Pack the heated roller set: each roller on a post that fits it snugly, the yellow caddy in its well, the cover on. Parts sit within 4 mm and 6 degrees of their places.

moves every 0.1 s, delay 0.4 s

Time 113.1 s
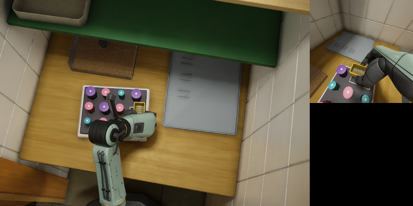C575 R487830324487589544598518493020t519529648i520582650m508554576r486551567e473819223

hold
hold
R503500498505500507500
R505501497509500512500
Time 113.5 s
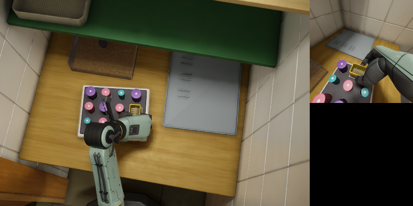C575 R486830323486589543598519493020t519529648i520582650m508554576r486551567e473819223

R504503497507500509500
R502505498
R502503498
R502502497499500499500
R500504499497500495500
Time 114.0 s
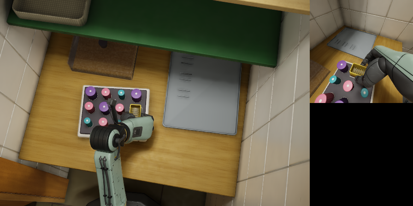C575 R487831323477583550595530495020t519529648i520582650m508554576r486551567e474819217

R497507502494500491500
R496509503494500492500
R496511503495500495500
R498506502
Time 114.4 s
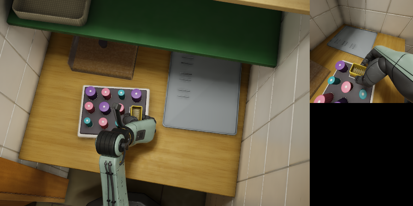C575 R487832322477583550595530495020t520529648i520582650m508554576r486551567e474819216

R500501500499500499500
hold
hold
Rt501514497i501486497
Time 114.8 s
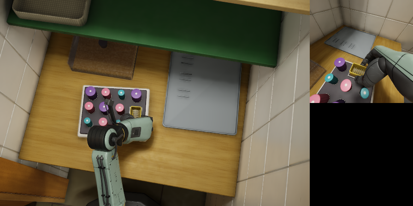C575 R486836323485589543598519493020t520529648i520582650m508554576r486551567e473819220

Rt500505499i500495499
Rt500499500i501500500
R500501500i501500500
Rt500499500i500501500
hold
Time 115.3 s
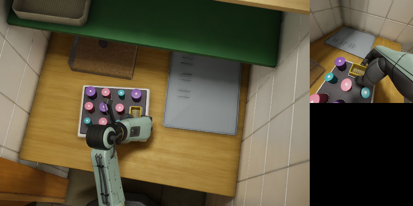C575 R486836323486589543598519493021t520529648i520582650m508554576r486551567e473819220

Rt500498500i499503500
Rt500495500i499506500m500499504r500499504
Rm500498508r500499506
Rt500498500i500503500m500498509r500499506
R500498500t500501500m500500507r500499507
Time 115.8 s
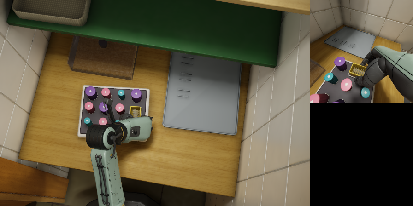C575 R486836323486589543598519493024t520526649i520584650m508554576r486551567e473819220

R501488498m499500505r500499506
R501475497501499500500m499500504r500499505
R498464504504495500500
R493459515507490499500m500500501r500499501
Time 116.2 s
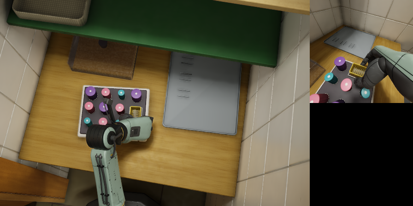C575 R486836323486589543598519493029t520522649i520589650m508552586r486550574e473819220

R488467529509488498500
R483480541509487498500i500499499
R481491547509486499500
R481498549510486499500i500499500
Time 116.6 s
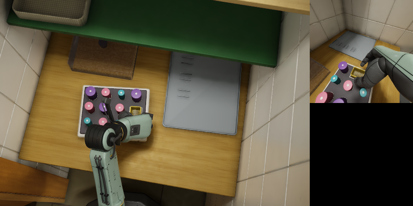C575 R485822325483587547598518502028t520523649i520590650m508552589r486549579e473818224

R481503548511487499500
R480505548511487499500
R480506548510487499500
R481508549510486499500
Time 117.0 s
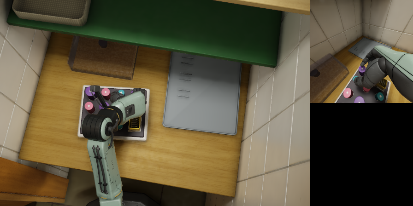C575 R477816345475580554596514524028t520523649i520589650m508552589r486548579e471817233

R481509549511486499500
R482509547510488499500
R484509540507492499500
R487508532505495500500
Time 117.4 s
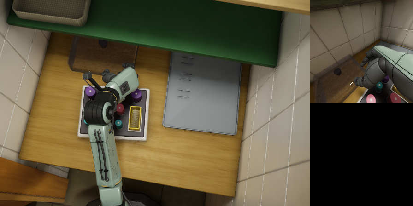C575 R468818367465573558589507545028t520523649i520589650m508552589r486548579e471815240

R492506518
hold
R500500500
hold
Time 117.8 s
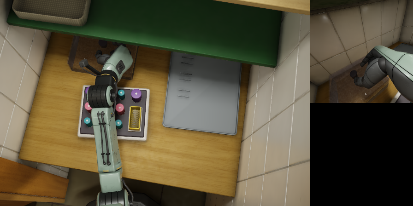C575 R461821385458567560582500557028t520523649i520589650m508552589r486548579e470812249

R500501500
hold
hold
hold
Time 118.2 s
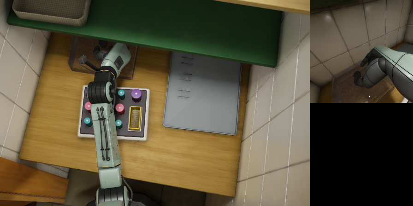C575 R460822387457567561582500557028t520523649i520589650m508552589r486548579e470811250

R498508503
R495517507
R494520509
R494518508t500501500i500498500
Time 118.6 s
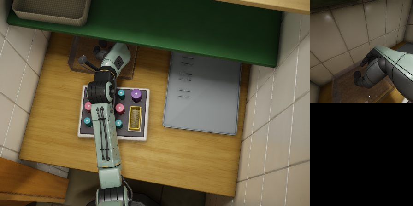C575 R460822387457567561582500557028t520523649i520589650m508552589r486548579e470811250

R496513505t500505500i500495500
R498507503i500495500
Ri500495500
Rt499504500i500494500
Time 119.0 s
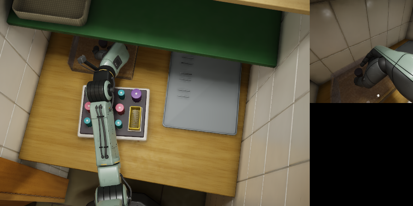C575 R458830390457567561582500557028t520524649i520589650m508552589r486548579e469811251

Ri500494500
Rt499504500i500494500
Rt499504500i500494500
Rt500504500i501494500
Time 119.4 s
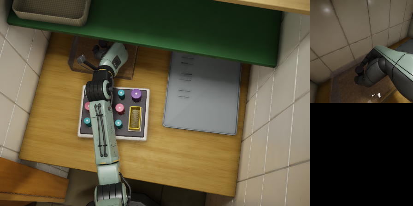C575 R457832391457567561582500557020t520528649i520582650m508552589r486548579e469810252

Rt499505500i500499500
Rt499505500
Rt500503499i501494498
Rt500509497i502486496m500500498r500500498
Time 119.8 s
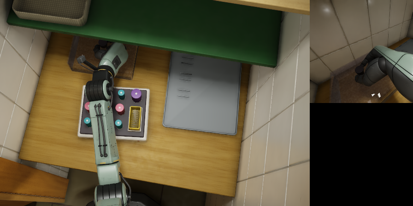C575 R457832391457567561582500557013t520533649i520577651m508552589r486548579e469810252

Rt501515495i503480494m500500496r500500496
R500498500t501517495i503479494
R500489496500500499500t500512497i502486496m500500496r500500496
R500477492500499499500t500507499i501491498m500500496r500500497
R501464488501498499500t502510498i502489497m500500496r500501497
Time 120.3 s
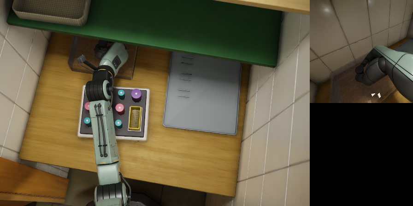C575 R457832391457567561582500557010t520534648i521575650m508552587r486548577e469810252

R503457483501497499500t503512497i502488496m500500496r500501497
R503456480501497499500t503514496i502486495m500500496r500501497
R503458479501497499500t503516496i502484495m500500496r500501497
R503461477t504517495i503483494m500500497r500501497
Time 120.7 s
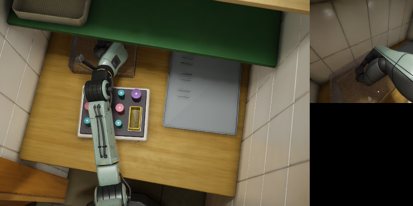C575 R457823388457567560581499558011t518534649i521574651m508553582r486549573e469811251

R503464473501498500500t504518495i503482494m500501497r500501498
R505473466r500501498
R507483459m500501499r500501499
R507492456500499500500
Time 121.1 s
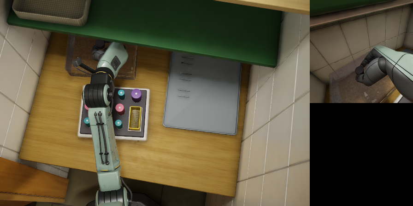C575 R459806379456567560579497561010t519534648i521574650m508553578r486550569e470812248

R507498456500498500500
R508502456499498501500
R509503456
R510504455499498502500
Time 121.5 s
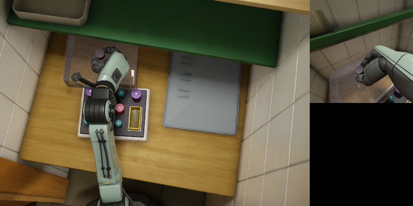C575 R461798362456567560578496562011t520534648i521574650m508554576r486551567e471815238

R510504457498498502500
R509505463
R507505471
R504503483
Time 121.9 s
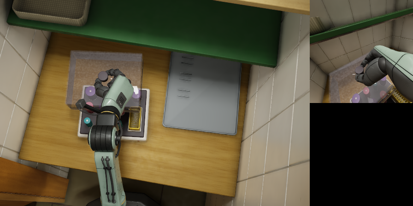C575 R464799343453567558577498564011t519534648i521574650m508554576r486551567e474819221

R501501494
hold
hold
hold
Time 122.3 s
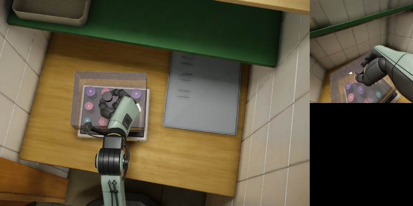C575 R467801330452567557576499565011t519534648i521574650m508554576r486551567e474819208

hold
hold
R501505500
R501513500500500501500
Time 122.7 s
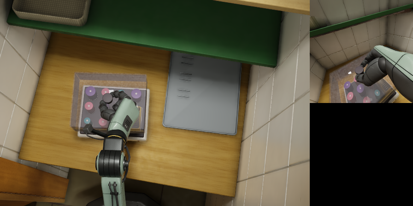C575 R467802330452567556576500565011t519534648i521574650m508554576r486551567e474819208

R501524500
R501531499
R501530499
R500524499
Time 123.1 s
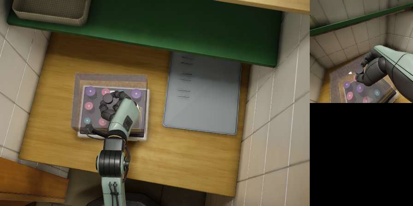C575 R467805330452567556576500565011t519534648i521574650m508554576r486551567e474819206

R500518499
R500513499
R500509499t505518495
R500508500
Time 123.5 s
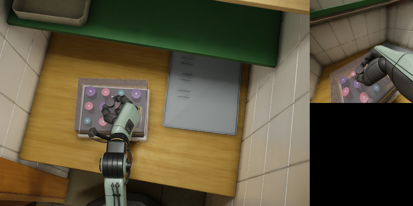C575 R467817330451567556576500565011t519534648i521574650m508554576r486551567e474819198

R500507500
R500506499
R501505499
hold
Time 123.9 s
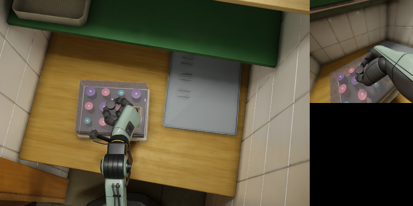C575 R467823330451567556576500565011t520534648i521574650m508554576r486551567e474818195

hold
hold
R500504500498500499500t501509498i501491498
R499503500t499500500i500500501
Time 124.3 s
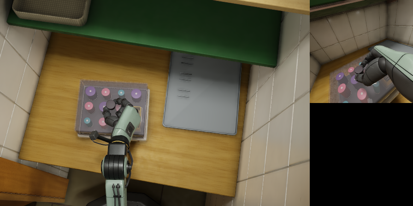C575 R467823330451566557576500565011t522534649i521574650m508554576r486551567e474818195

R499502500498500499500t500499500i500501500
hold
Rt500499500i500501499
R500502500
Rt500495500i499505500m500500501r500500501
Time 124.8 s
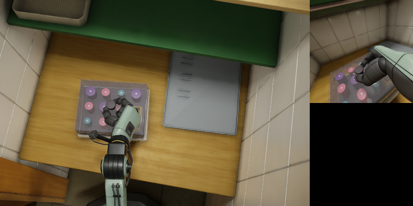C575 R467823330452567556576500565013t522533649i521575651m508554576r486551567e474818195

R500501500t498491500i498511500m500500502r500498506
Rt497490500i497513500m500500507r500499506
R500500500t497498500i498508500m500500507r500499506
R502497498t498498500i498507500m500500507r500499506
R503492496t498496500i499508500r500499505
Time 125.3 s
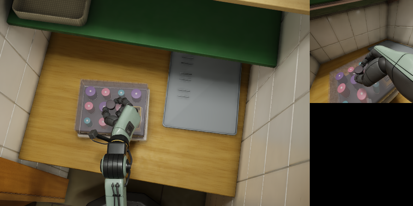C575 R467823330452568556576500565020t522528649i521580650m508554577r486551569e474818196

R505483495t500497500i500502500m500500503r500499504
R506476494t501500500i500498500m500500503
R506470493t501502500i501496500
R506469492t500502500m500500502
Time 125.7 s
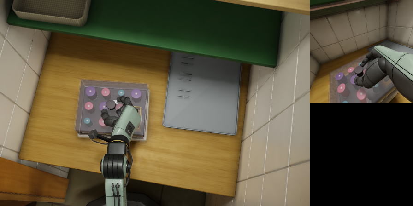C575 R468821329452568556576500565030t519523649i519591650m508554585r486549578e474818196

R505475494m500499502
R504483496
R502492498
R501498500
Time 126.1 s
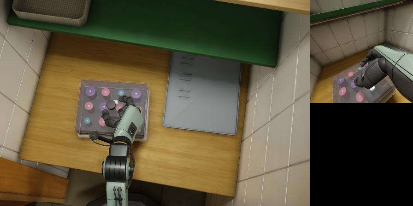C575 R470809326452568556576500565029t520523649i520589650m508553588r486548579e474819199

R500500500
hold
hold
hold
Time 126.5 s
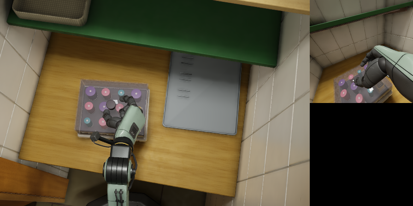C575 R472805325452568556576500565029t519523649i520589650m508552589r486548579e474819201

hold
hold
hold
hold
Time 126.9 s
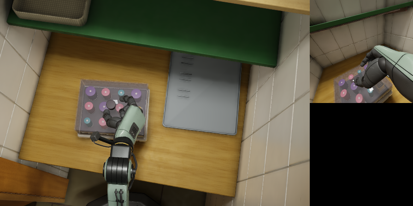C575 R472805325452568556576500565029t519523649i520589650m508552589r486548579e474819201

hold
hold
hold
hold
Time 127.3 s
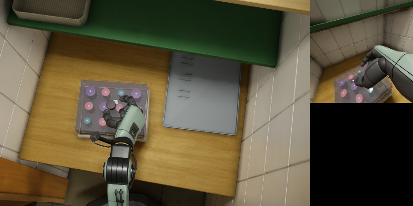C575 R472805325452568556576500565029t519523649i520589650m508552589r486548579e474819201

done
